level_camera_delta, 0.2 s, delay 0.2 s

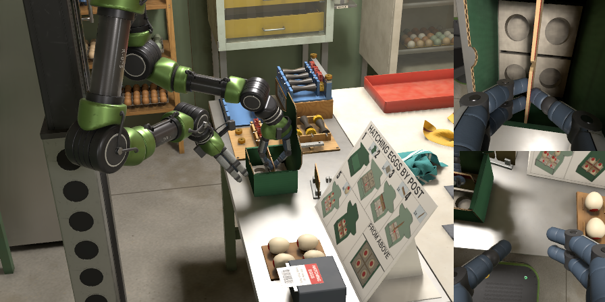R -9 899 1508, 59 81 0, 29 -21 -93, 40, tips 0 -29 146, 12 28 146, -12 28 146. L 97 968 1665, -9 100 -1, 99 9 11, 0, tips 0 8 145, 12 -7 146, -12 -7 146. Base. Camera 1051, -2 48 87, 100 4 0

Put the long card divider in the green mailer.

R500500500500500500501t500500500i500500500m500500500 L501511500500499500500t500489495i500510496m500509496 B500500500
